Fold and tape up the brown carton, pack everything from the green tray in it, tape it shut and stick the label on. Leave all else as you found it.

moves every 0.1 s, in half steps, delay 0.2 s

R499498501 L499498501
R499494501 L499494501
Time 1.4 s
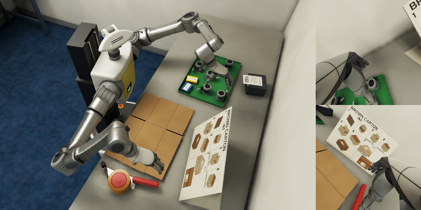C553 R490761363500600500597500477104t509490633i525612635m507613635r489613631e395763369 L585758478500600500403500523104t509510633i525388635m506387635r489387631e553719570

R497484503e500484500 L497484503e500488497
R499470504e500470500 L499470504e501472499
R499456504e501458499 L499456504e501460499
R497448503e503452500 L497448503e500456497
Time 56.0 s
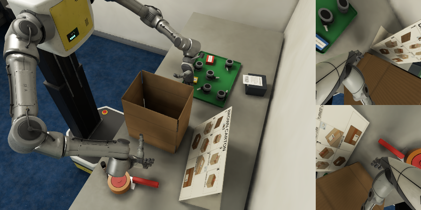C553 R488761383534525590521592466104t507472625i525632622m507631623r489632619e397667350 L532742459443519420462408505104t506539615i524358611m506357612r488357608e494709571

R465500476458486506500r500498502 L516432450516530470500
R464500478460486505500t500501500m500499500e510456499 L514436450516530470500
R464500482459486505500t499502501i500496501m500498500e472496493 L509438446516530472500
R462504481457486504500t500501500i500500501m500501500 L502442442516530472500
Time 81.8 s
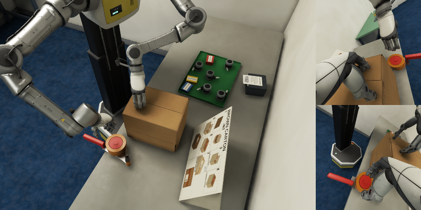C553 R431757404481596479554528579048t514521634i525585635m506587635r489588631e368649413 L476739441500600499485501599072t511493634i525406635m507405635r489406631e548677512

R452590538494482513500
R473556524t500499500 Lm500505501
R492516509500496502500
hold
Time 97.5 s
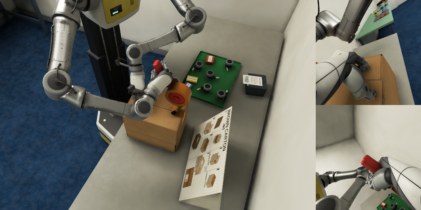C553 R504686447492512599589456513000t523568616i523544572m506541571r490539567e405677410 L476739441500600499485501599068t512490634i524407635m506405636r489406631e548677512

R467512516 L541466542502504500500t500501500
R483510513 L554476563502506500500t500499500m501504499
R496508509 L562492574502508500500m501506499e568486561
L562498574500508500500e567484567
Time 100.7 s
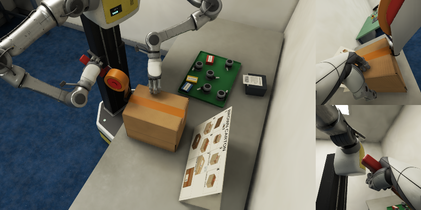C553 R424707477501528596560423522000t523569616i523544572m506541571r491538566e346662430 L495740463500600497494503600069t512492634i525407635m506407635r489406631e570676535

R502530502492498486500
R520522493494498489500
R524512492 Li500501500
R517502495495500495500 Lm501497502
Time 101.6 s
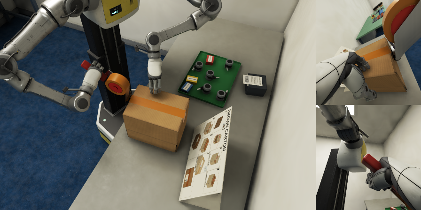C553 R425715477504531595554419524000t523569616i523544572m506541571r491537567e347671431 L496739463501600496494504600070t512492634i525406635m506405635r489406631e570676535

R504524501497498495500 Lm502500502
R506526499
R515510495498498500500 Lm502500502
R528482489502500511500
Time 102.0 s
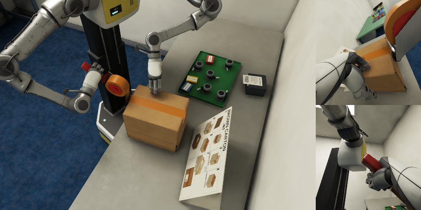C553 R424719477503530595555420524000t523569616i523544572m506541571r491537566e348673432 L496739462501600496493504600070t512492634i525406635m506405635r489406631e570676535

R539462487505500517500 Lm502500502
R541456485505498519500
R542454483505498519500 Lm502501502
R541456485505500519500
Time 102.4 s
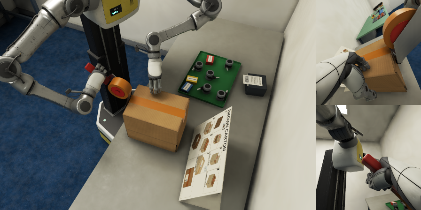C553 R429717475500526597563425520000t523569616i523544572m506541571r491537566e350674430 L496739462501600496493504600070t512492634i525407635m506405635r489406631e570676535

R532464490504500513500
R515480495 Li499499500
hold
hold
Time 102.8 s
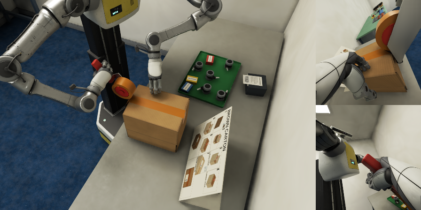C553 R436708472495519598576437516000t523569616i523544572m506541571r491537566e353670427 L496739462501600496493504600070t512492634i525407635m507405635r489406631e570676535

Lm501501502
R493494505 Lt500497500i500503500m500504501r500504500
R475488512 Lt501496500i501505500m500505500r500505500
R456492516491498492500 L499502508t501496500
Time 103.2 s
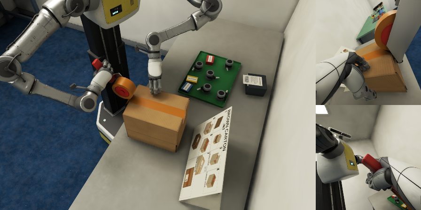C553 R437708472495518598576437516000t523569616i523544572m506541571r491537566e353670427 L496739462501600496493504600070t512492634i524406635m507405635r489406631e570676535

R439506521485496495500 L498478510t500495500i501503500m500502500
R432530514476492496500 L507464516t501483499i500510500m500505500e513462496
R433556502470488495500 L525466529t502472495i499516498m500509499e527460519
R440572485464484495500 L542482536t499504500i500499500m500501500
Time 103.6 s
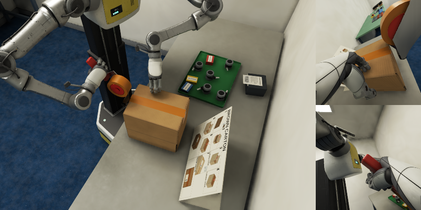C553 R430707474495522598575436518000t523569616i523544572m506541571r491537566e348663429 L496739463500600498493502600063t512488634i525410635m506409635r489410631e570674534

R450578471460484497500 L553492530498502502500
R460578454458484496500 L557502523494506501500m500496501
R464576443458482496500 L558508519492506501500
R469572435456480496500 L558510519492506501500
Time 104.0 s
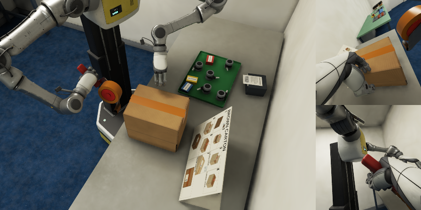C553 R414723471486545588571442540000t523569616i523544572m506541571r491538566e346660429 L504733469500600498494502600051t513481634i525414635m506413635r489411631e577668543

R474568430454482496500 L558510519492506501500e525490566
R480564429452482495500 L557508521491508502500e522488567
R487564428452482495500 L557506525489508502500e519492573
R492562431454482496500 L555504530489508502500
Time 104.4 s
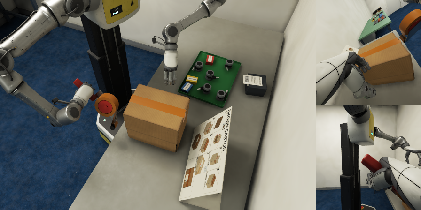C553 R408739459478566572565454561000t523569616i523544572m506541571r491538566e349661427 L515735472499600493499507600059t512486634i525412635m506411635r489411631e583667558

R495564430454482496500 L552500536490508500500
R498566431452482495500 L545496543487508502500
R502568433452482493500 L538492550487508502500
R506570434454482494500 L535490555489508502500
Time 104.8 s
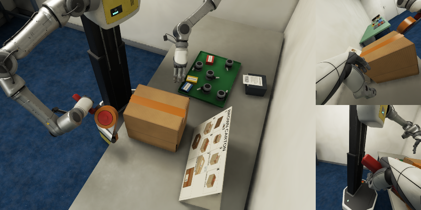C553 R404756440470586541553479582000t523569616i523544572m506541571r491538566e353663424 L529736477498599485506515599059t512487634i525412635m506411635r489411631e587665575

R512574437456482494500 L528490556489508502500
R513578439456482494500 L524490557489508502500e493488582
R517582442456484494500 L524490559489508502500e489486581
R518584448460486495500 L522490559489508502500
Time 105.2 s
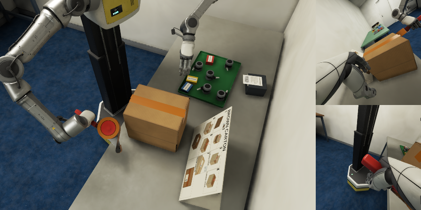C553 R405773423468595508542506591000t523569616i523544572m506541571r491538566e359668422 L536734488495597477512524596059t512487634i525412635m506411635r489411631e587664595

R516584456465486494500 L521490561489508502500
R512576468469488494500 L519492560489508502500
R510564479475490493500 L519494560489508502500
R508550491483494495500 L519496562489508502500
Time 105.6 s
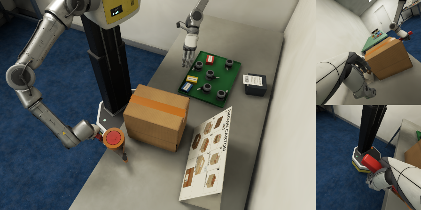C553 R408793410470593479531530590000t523569616i523544572m506541571r491538566e366678421 L541732500493595469517532593059t512487634i525412635m506411635r489411631e583662614

R504538499489496496500 L519498562489506502500
R504530501491496494500 L518508558492506501500
R502524502 L517518554492506501500
R499516504499500496500 L513520541494504501500
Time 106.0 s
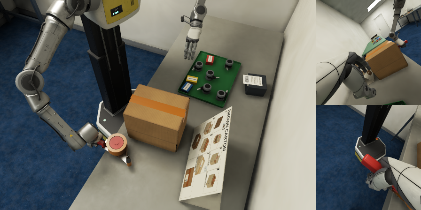C553 R410805406472590466527542587000t523569616i523544572m506541571r491538566e371686422 L545730513490592463522539589059t512487634i525412635m506411635r489411631e574663633

R499506504
hold
hold
hold
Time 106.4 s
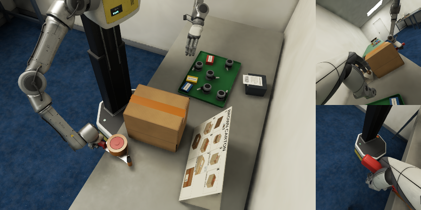C553 R410809406474589463527544586000t523569616i523544572m506541571r491538566e371688424 L547734521489591459525542587059t512487634i525412635m506411635r489411631e567667642

L499498504
R498500502i499501496m500503498r499502498 L499498504
Rt504516489i499496509m500502503r499502499
Rt498492509i499502539m499502521r499499510
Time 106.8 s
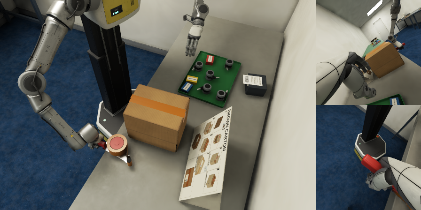C553 R410809406475589463527544586000t523569616i523544572m506541571r491538566e371688424 L548734521489591459525542587059t512487634i525412635m506411635r489411631e567667642

Rt490450521i501531562m499529554r498511542
Rt488434514i505562559m500563558r497548562
Rt491446502i506562537m501559536r499573548
Rt495467496i500539499m501537508r500562518
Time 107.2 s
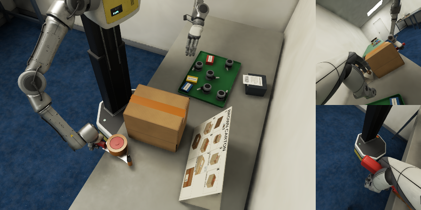C553 R410809406475589463527543586000t518546631i521543600m505544599r489536584e371688424 L548734521489591459525542587059t512487634i525412635m506411635r489411631e567667642

Rt498486497i499514496m501518500r501527501
Rr501510499
hold
R500496502t501504501i500503499m500497500r500499499
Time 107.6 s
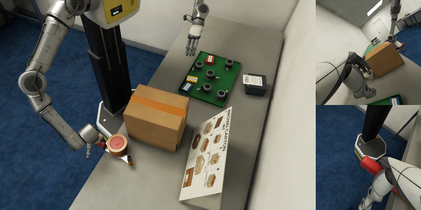C553 R410809406475590463527543586100t509491633i525607636m506607635r488609632e371688424 L548734521489591459525542587059t512487634i525412635m506411635r489411631e567667642

R506476511t501507501i500499499m500493500r500494500
R513452521t501509500i500496499m500490500r500491500
R518430526t502510500i500494499m500489500r500490500
R519416528t502510500i500495499m500489500r500490500
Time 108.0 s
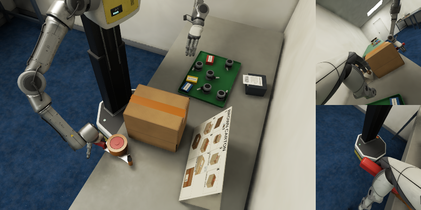C553 R410807407474590464527543586097t509494634i525607637m507608635r489609631e371687423 L548734521489591459525542587059t512487634i525412635m506411635r489411631e567667642

R514406521502500500500t502510500i500494499m500489500r500490500
R506400511t502509500i500492500m500495500r500490500
R503396505t501504500i500490500m500495500r500496500
R499402504t500503500i500495500r500496500
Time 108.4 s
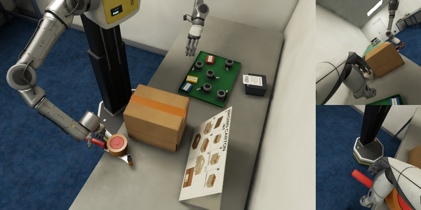C553 R414790412475589463527543586074t511507634i525599636m507594635r489596632e366674420 L548734521489591459525542587059t512487634i525412635m506411635r489411631e567667642

R499440504i500496500r500498500
R500478500t500504500i500499500
Rt501511499i500495499m500497499
Rt500501500i500499500m500499500
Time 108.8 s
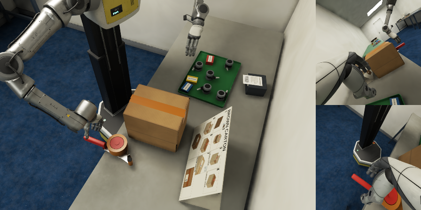C553 R414771413475590464527543586062t512512634i525590636m507589635r489590632e361661418 L548734521489591459525542587059t512487634i525412635m506411635r489411631e567667642

Rt499497500
hold
B500498502
B501491506
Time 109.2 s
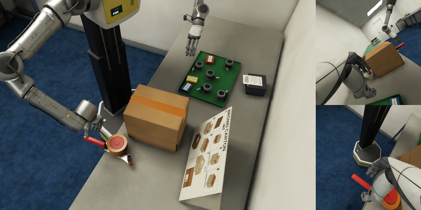C553 R415771412474590464527542586056t513516634i525588636m506588635r489589632e361661418 L548734521489591459525542587059t512487634i525412635m506411635r489411631e567667642

B503481511
B504470517
B505461523
B506454527
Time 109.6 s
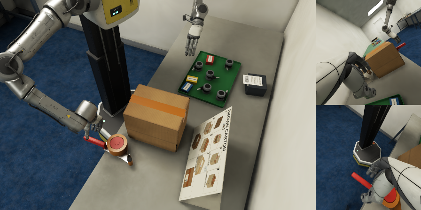C553 R415770410475589463525543587059t513514634i525589636m506588635r489589632e361661414 L547734521489590459523543587059t512487634i525412635m506411635r489411631e563667641

B508447531
R499498502 B509442535
B509438538
B509436538
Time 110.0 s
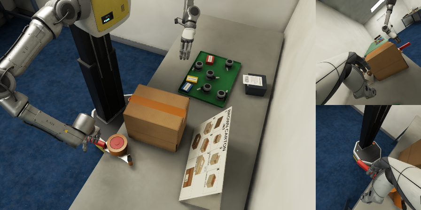C553 R415771391478590462518542589059t513514634i525589636m506588635r489589632e362661392 L537734512493591458516542589059t512487634i525412635m506411635r489411631e544667635

B510436538
B510437538
B509440537
B508444534
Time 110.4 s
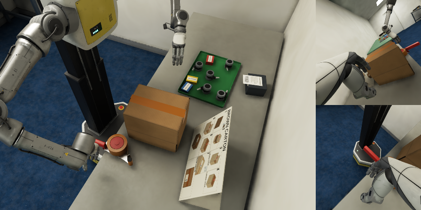C553 R419771367483590459508542590059t513514634i525589636m506588635r489589632e365661361 L525734501498591458506542590059t512487634i525412635m506411635r489411631e518667624

B507449530
B506457526
B505465521
B504474515
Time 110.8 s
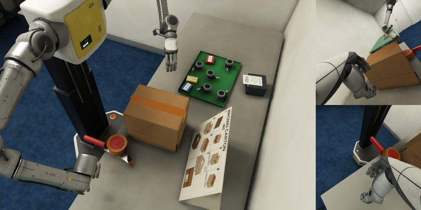C553 R423771347486590458499542591059t513514634i525589636m506588635r489589632e372661334 L517734491502591458497542591059t512487634i525412635m506411635r489411631e496667611

B502483510
hold
hold
hold
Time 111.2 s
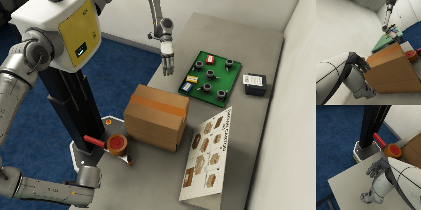C553 R428771335489590458494542591059t513514634i525589636m506588635r489589632e376661321 L512734484504591458492542590059t512487634i525412635m506411635r489411631e486667604

hold
hold
hold
L499498497500498500500
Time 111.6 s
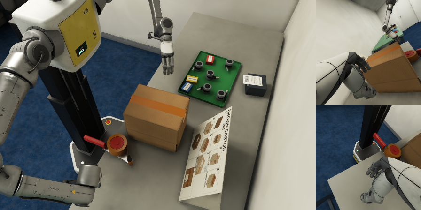C553 R428770336489590457494543590059t513514634i525589636m506588635r489589632e376661321 L512734485504591458492542590059t512487634i525412635m506411635r489411631e486667604

L512496496498492503500
L533494485492480509500
L558494475488464516500
L580494469484450526500
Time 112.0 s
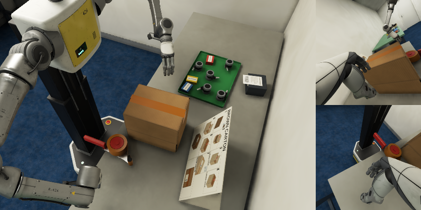C553 R428771335489590457494542590059t513514634i525589636m506588635r489589632e376661321 L513734484504591458490542590059t512487634i525412635m506411635r489411631e486668604

L596498470482436536500e490582470
L604508477481426547500e484596462
L601524492479420560500e473608453
L588544505477416572500e462616444
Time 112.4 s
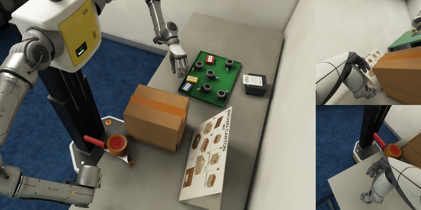C553 R428771335489590457494542590059t513514634i525589636m506588635r489589632e376661321 L530732477503586449450546574059t512487634i525412635m506411635r489411631e485681600

L564568514477416587500e452620433
L530586516478422597500e445616426
L492596509479432602500e437608419
L456596499479442607500e434600412
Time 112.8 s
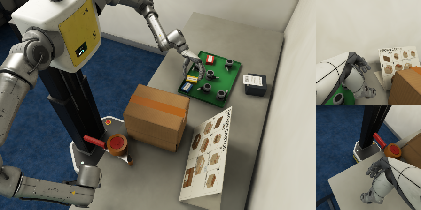C553 R428771335489590457494542590059t513514634i525589636m506588635r489589632e376661321 L548739476495577436406518530059t512487634i525412635m506411635r489411631e479704588

L427586485478454608500e432586411
L405564475477468603500e435572415
L400540469476480593500e441556421
L405522467477490580500e449544431
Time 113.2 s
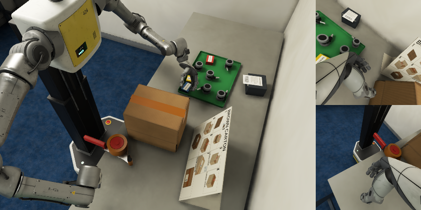C553 R428771335489590457494542590059t513514634i525589636m506588635r489589632e376660321 L544758476477552418418445488059t512487634i525412635m506411635r489411631e465724571

L417506470479496565500e458532442
L434496478481500550500e468522452
L453492488486502534500e480514467
L474496496493502519500e493506481
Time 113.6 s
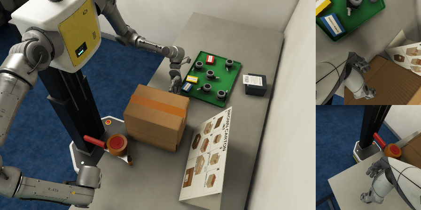C553 R428771335489590457494542590059t513514634i525589636m506588635r489589632e376661321 L521764467466512407476403496059t512487634i525412635m506411635r489411631e452734556

L490498501
hold
hold
hold
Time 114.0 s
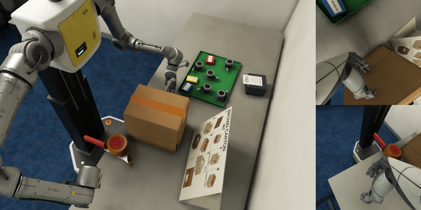C553 R428771335489590457494542590059t513514634i525589636m506588635r489589632e376660321 L515763465465500406492400503059t512487634i525412635m506411635r489411631e449736552

hold
L500500500
hold
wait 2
R502498508501502498500
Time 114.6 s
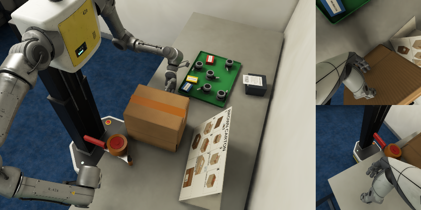C553 R428771335489590457494542590059t513514634i525589636m506588635r489589632e376661321 L515763465464500407492400503059t512487634i525412635m506411635r489411631e449736552

R515498526506506494500
R536498553515512488500
R560496582524520480500
R581488604534532472500 L501500503
R600474623542542467500e501542510
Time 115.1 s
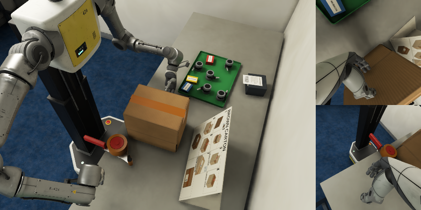C553 R432771341491592463500537593059t513514634i525589636m506588635r489589632e376662322 L515763465464500407492400503059t512487634i525412635m506411635r489411631e449736552

R620454633550554465500e500546512
R631434630559564466500e498558518
R636414612566574470500e493566524
R635402583570584477500e487572529
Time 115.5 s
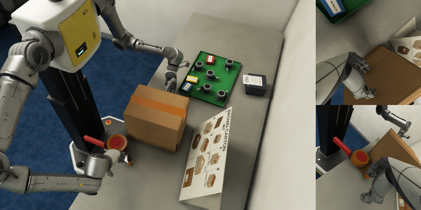C553 R450768363504599488529511595059t513514634i525589636m506588635r489589632e377671324 L515763465464500407492400503059t512487634i525412635m506411635r489411631e449736552

R625400549575592485500e482576536
R608412515579596497500
R585436484581598510500
R560466464581594522500e470584557
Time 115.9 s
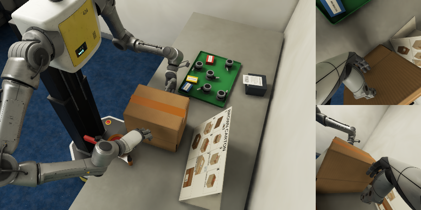C553 R484746387529590532578458546059t513514634i525589636m506588635r489589632e375684329 L515763465464500407492400503059t512487634i525412635m506411635r489411631e449736552

R531500458580588530500e469582561
R502532466580580542500e468576563
R480550483574570548500e471566562
R460562504569558552500e474558561
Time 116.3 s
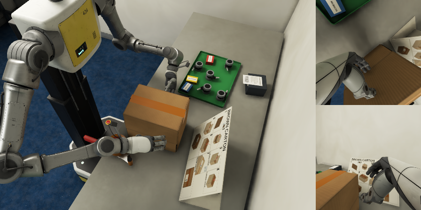C553 R499737381547569555587471461059t513514634i525589636m506588635r489589632e370699339 L515763465464500407492400503059t512487634i525412635m506411635r489411631e449736552

R449564522562546552500e474550557
R444558538556536551500e479542550
R444546545547526545500e483534543
R448534546540516539500e485526536
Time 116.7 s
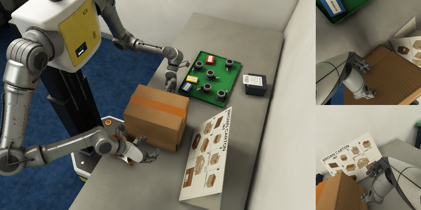C553 R492749381550555566560532427059t513514634i525589636m506588635r489589632e364711351 L515763465464500407492400503059t512487634i525412635m506411635r489411631e449736552

R456524541531510531500e490518527
R467516531521506523500e494512517
R481506519512502512500e499506509
R492502509504500505500e501502503
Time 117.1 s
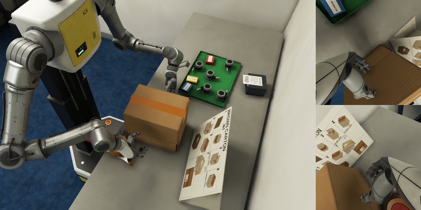C553 R481757391546547575535568436059t513514634i525589636m506588635r489589632e360717359 L515763465464500407492400503059t512487634i525412635m506411635r489411631e449736552

hold
hold
hold
R513512494516498508500
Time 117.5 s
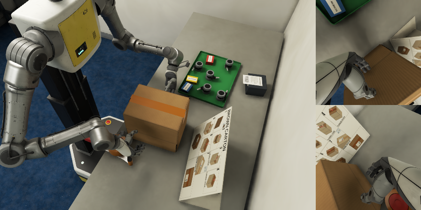C553 R479758393545545577531573439059t513514634i525589636m506588635r489589632e359718361 L515763465464500407492400503059t512487634i525412635m506411635r489411631e449736552

R529524487536498515500
R533526485543498517500
R529520492542498519500 L500500500
R522514506542498519500
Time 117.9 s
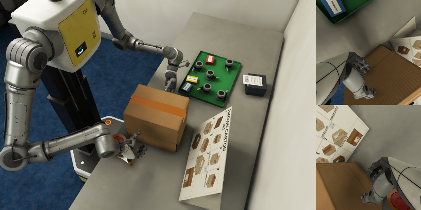C553 R482761392541535585526584453059t513514634i525589636m506588635r489589632e364717357 L515763465464500407492400503059t512487634i525412635m506411635r489411631e449736552

R520508521543498517500
R518504535542498516500 L498498503497502501500
R517502541536498515500
R511502528520500510500 L501500503500500500500
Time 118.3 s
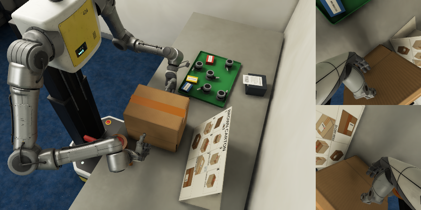C553 R488763395537510592514598484059t513514634i525589636m506588635r489589632e375716352 L515763465464500407492400503059t512487634i525412635m506411635r489411631e449736552

hold
R499498502
hold
R499498502 L496498500
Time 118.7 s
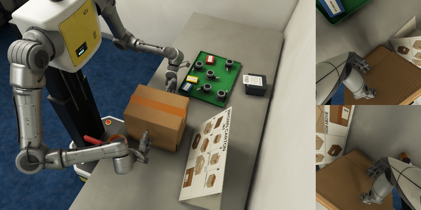C553 R490763399536500593508600497059t513514634i525589636m506588635r489589632e381718354 L515763465464500407492400503059t512487634i525412635m506411635r489411631e450736552

R504498509500498500500 L495498492
R506498518 L492500483
R506500520 L491500480
R506500520 L489498479
